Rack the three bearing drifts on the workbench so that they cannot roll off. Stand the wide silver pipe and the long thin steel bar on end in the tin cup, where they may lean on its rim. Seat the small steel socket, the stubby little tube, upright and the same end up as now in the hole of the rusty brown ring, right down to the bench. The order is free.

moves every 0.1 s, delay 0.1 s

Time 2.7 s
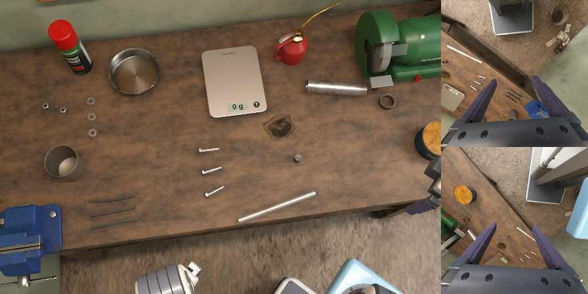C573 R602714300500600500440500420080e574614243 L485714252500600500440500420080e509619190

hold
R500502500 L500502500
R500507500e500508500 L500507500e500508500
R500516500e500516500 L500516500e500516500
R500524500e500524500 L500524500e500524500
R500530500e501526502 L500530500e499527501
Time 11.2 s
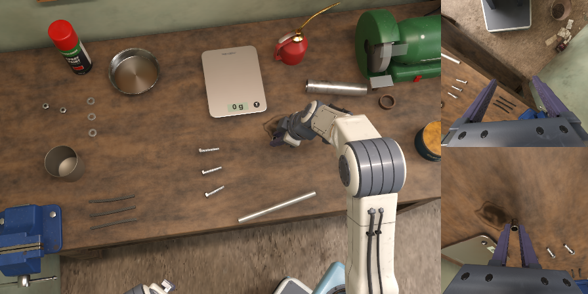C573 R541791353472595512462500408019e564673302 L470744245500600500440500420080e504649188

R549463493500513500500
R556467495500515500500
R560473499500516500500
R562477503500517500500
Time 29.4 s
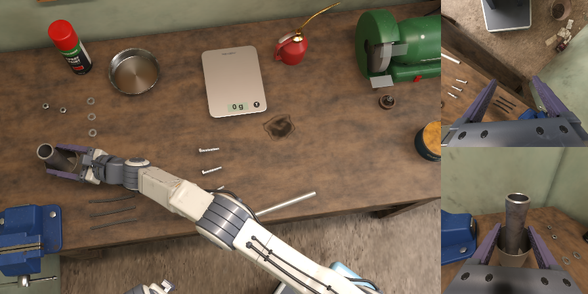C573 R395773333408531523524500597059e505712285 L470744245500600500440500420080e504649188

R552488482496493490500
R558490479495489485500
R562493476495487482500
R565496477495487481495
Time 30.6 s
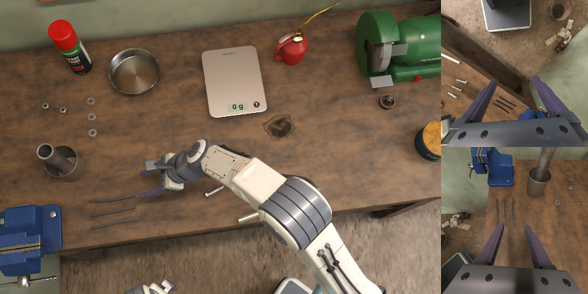C573 R457770315438578493494504600047e533668282 L470744245500600500440500420080e504649188

R572508490503494476500
R571508492504494476500
R570508494505494476500
R569509495506494477500
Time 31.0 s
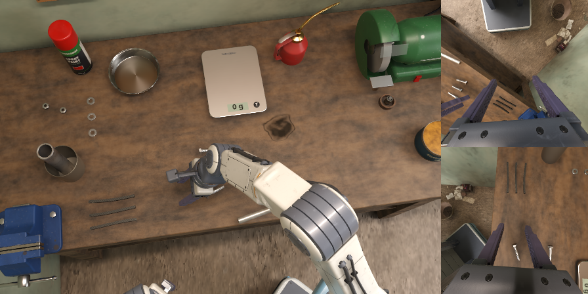C573 R481772311461592492488503599047e540661277 L470744245500600500440500420080e504649188

R569509496507494477500
R568509496507494477500
R567509497507494477500
R566510498507493477500
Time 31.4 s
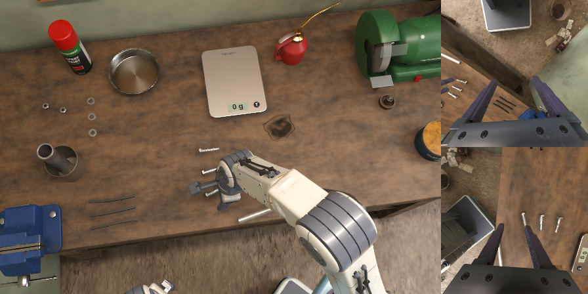C573 R504775309487599497481500598047e544657274 L470744245500600500440500420080e504649188

R565511499507492477500
R563511499507492478500
R557511499506492481500
R548510500505493484500
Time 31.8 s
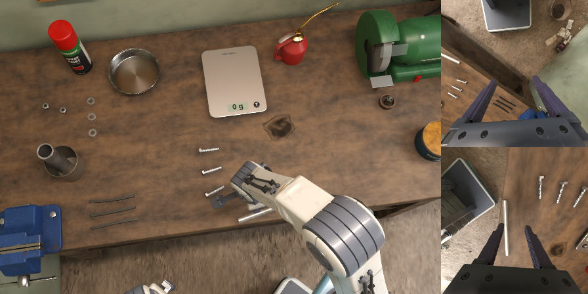C573 R527779308512599505472499596047e546656272 L470744245500600500440500420080e504649188

R535509500503494488500
R523506500502496491500
R512503500
hold
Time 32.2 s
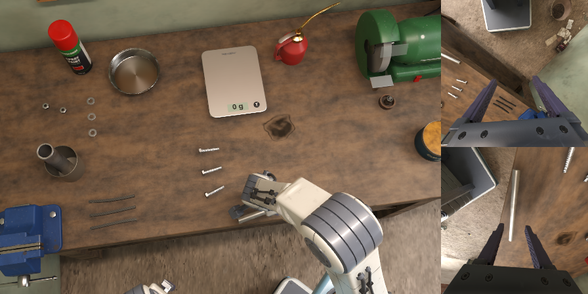C573 R540782308527596511465500594047e545657274 L470744245500600500440500420080e504649188

hold
hold
R501517500
R502532500
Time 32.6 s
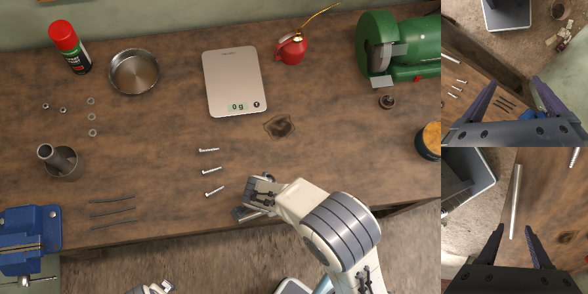C573 R542783308529595511464500593047e545657274 L470744245500600500440500420080e504649188

R503541499500499500500
R502536499
R502527499
R501518500
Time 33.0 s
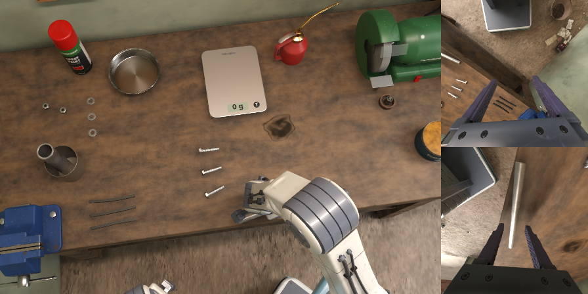C573 R542794308529595511464500593047e539664281 L470744245500600500440500420080e504649188

R501510500
hold
R500501500
hold
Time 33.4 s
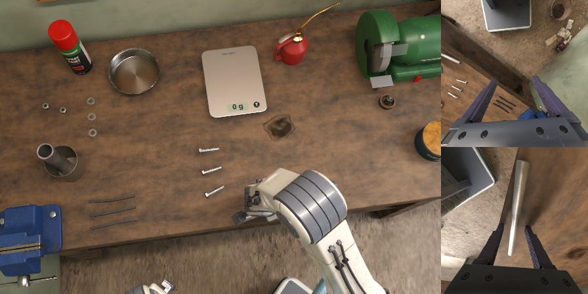C573 R543799308529595512464500593047e537667285 L470744245500600500440500420080e504649188

hold
hold
hold
R500499501
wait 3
R500500500500500500460
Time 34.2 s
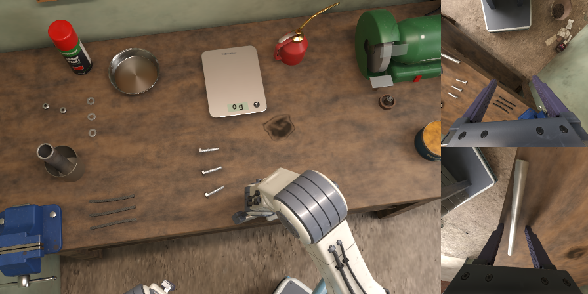C573 R543799308529595512464500593047e537667284 L470744245500600500440500420080e504649188

R500500500500500500460
R500500500500500500460
R500500500500500500484
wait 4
R498490500501500501500
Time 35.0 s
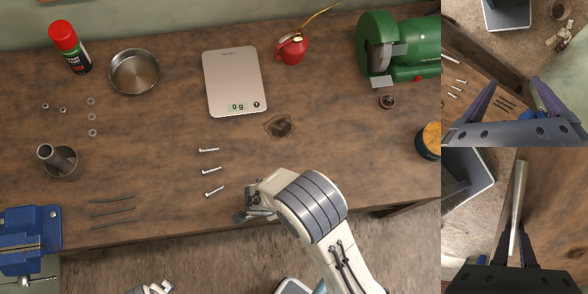C573 R543799308529595512464500593016e537667285 L470744245500600500440500420080e504649188

R494479501502501503500
R481464504503504508500
R465456506504507513500
R449457508502510517500
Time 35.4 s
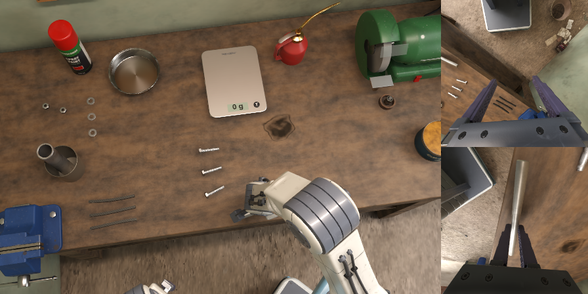C573 R539791309524596513466496594016e540663280 L470744245500600500440500420080e504649188

R439463507500510519500
R433471507498510521500
R429476507496509522500
R427479507495507522500
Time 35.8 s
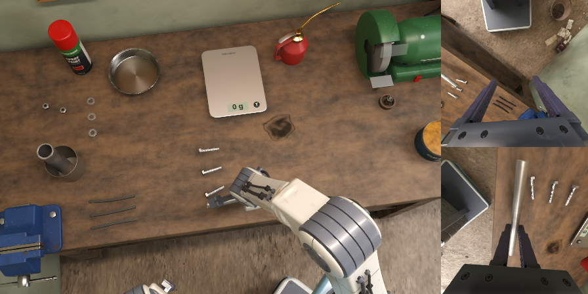C573 R519779311504599511480490597016e545656272 L470744245500600500440500420080e504649188

R426480507494506522500
R426480506494505522500
R427480507494505522500
R428479508495505523500
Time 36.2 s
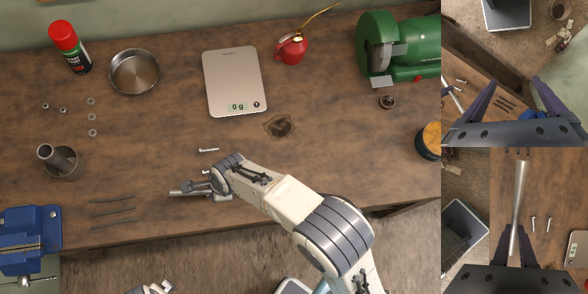C573 R494773312479598505489493599016e543657272 L470744245500600500440500420080e504649188

R428478510495504523500
R428476510496504524500
R428474511497504524500
R429473512497504524500
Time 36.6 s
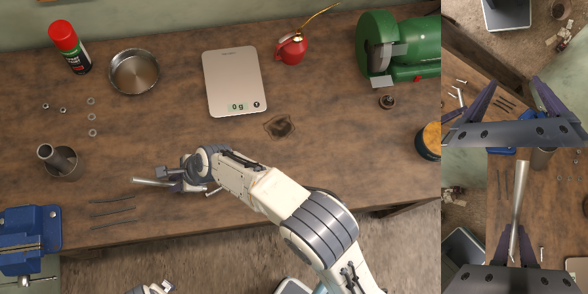C573 R470766315454589501495497600016e539661275 L470744245500600500440500420080e504649188

R431472514498504524500
R431472516498504524500
R432472517499504524500
R432473519499505524500
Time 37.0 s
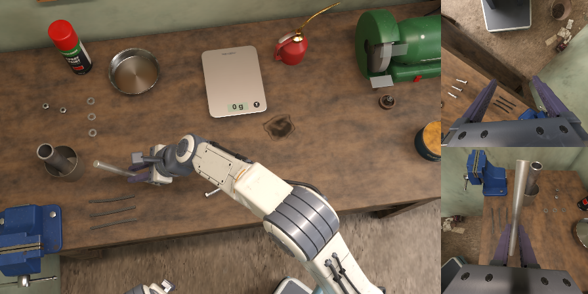C573 R446757319432573501500499600016e533665278 L470744245500600500440500420080e504649188

R432474520500505524500
R431477522501506524500
R433480522502506524500
R440486521502505521500
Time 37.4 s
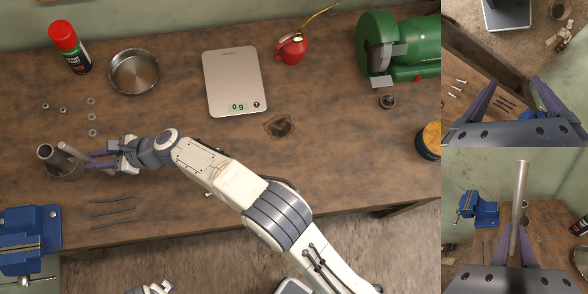C573 R422748326415552505506501600016e525674282 L470744245500600500440500420080e504649188

R449490518502504518500
R463494514502503514500
R475497509502503510500
R487498504
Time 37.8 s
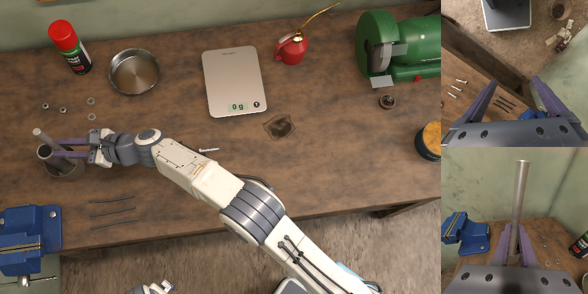C573 R406745331406534510511500599016e516687285 L470744245500600500440500420080e505649188

hold
hold
hold
R499508501
R498517501
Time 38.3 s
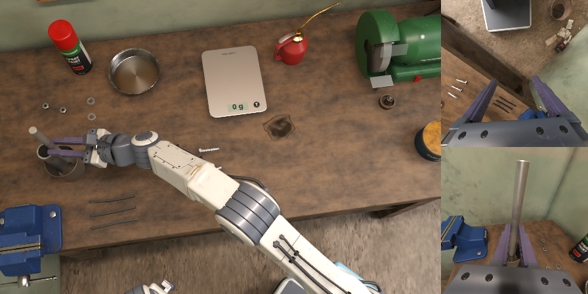C573 R403745332406531512512500599016e515690285 L470744245500600500440500420080e504649188

R498528500
R497534500
R498539499
R499541500
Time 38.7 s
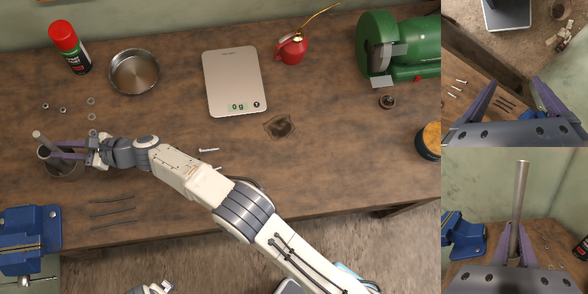C573 R403753332406531511512500599016e513695287 L470744245500600500440500420080e504649188

R500537500
R501531500
R501524500
R501517500
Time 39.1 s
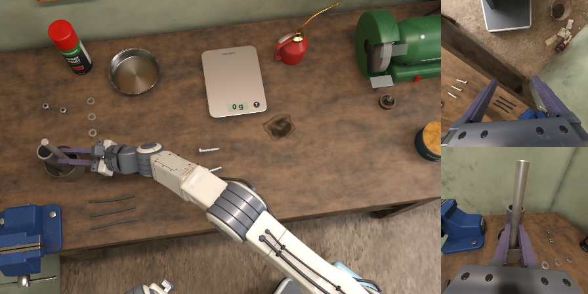C573 R402766332406531511512500599016e510704288 L470744245500600500440500420080e504649188

R500509500
R500505500
R500502500
hold
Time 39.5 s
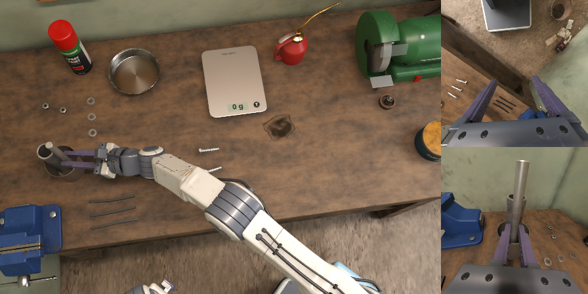C573 R402771332406531511512500599016e509708289 L470744245500600500440500420080e504649188

hold
hold
hold
R500501500500500500519
hold
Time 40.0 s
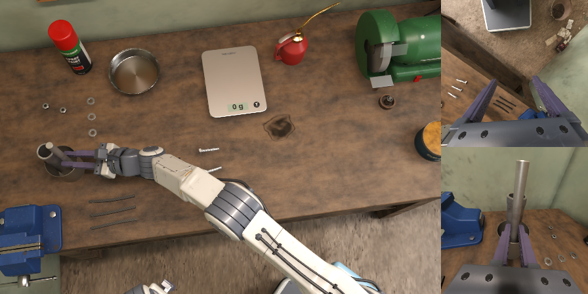C573 R402772332406531511512500599016e509708289 L470744245500600500440500420080e504649188

hold
hold
hold
hold
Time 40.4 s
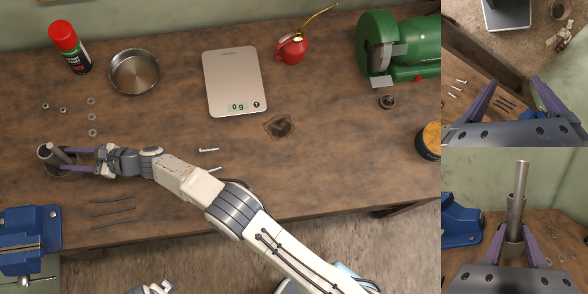C573 R402772332406531511512500599035e509708289 L470744245500600500440500420080e504649188

hold
hold
R501501499
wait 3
R508497499
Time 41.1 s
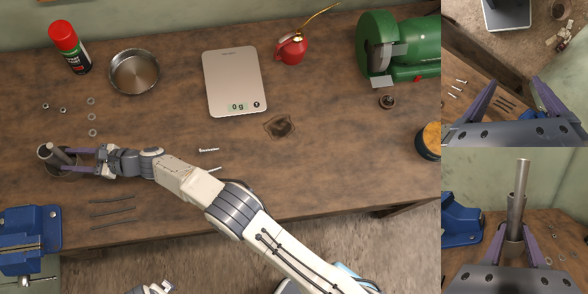C573 R403772332406531511512500599035e509708289 L470744245500600500440500420080e504649188

R517494498
R528487497
R535482496500500500529
R539475495
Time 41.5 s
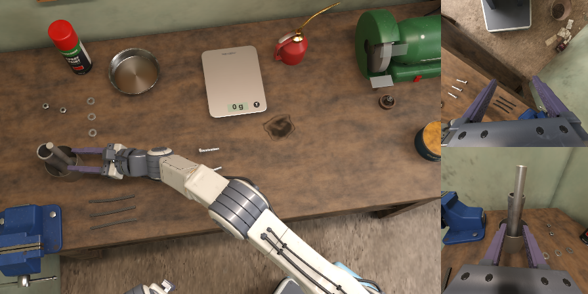C573 R409770331406531512512500599037e511703289 L470744245500600500440500420080e504649188

R540471494500499500528
R534472495
R526477496
R516486498
